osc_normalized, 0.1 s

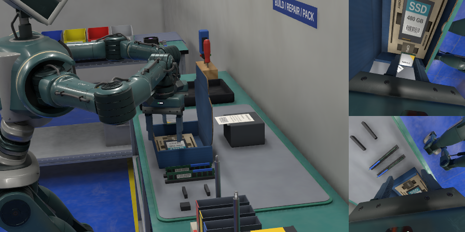R 337 -300 119, -1 0 -100, -79 61 1, 73. L 445 -76 89, 0 1 -100, -96 27 1, 37. Base. Camera -190 -1761 684, 34 89 -31, 93 -37 -6

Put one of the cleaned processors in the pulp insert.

[0.000, 0.000, 0.000, 0.000, 0.000, 0.000, -0.34, -0.004, -0.023, -0.024, -0.021, -0.013, 0.000, 0.41, 0.000, 0.000, 0.000]
